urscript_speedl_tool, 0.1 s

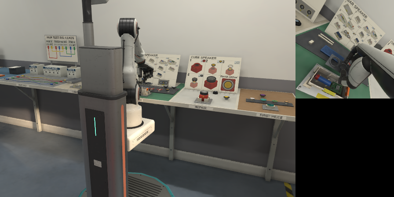R -34 418 1824, 2 100 5, 38 -5 92, 16, tips 25 40 155, 25 90 157, 9 63 93, -14 60 83, -31 58 75. Base. Camera 493, 0 29 96, 100 0 0

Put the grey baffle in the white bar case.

speedl(in_tool([0.016, -0.166, -0.011, 0.00, 0.00, 0.00]), a=5)
rq_move(254)
set_thumb([0.000, 0.000, 0.000])
set_index([0.000, 0.000, 0.000])
set_middle([0.000, -0.003, -0.012])
set_ring([0.000, 0.003, -0.010])
set_little([0.000, 0.000, 0.000])
set_base([0.000, 0.000, 0.00])
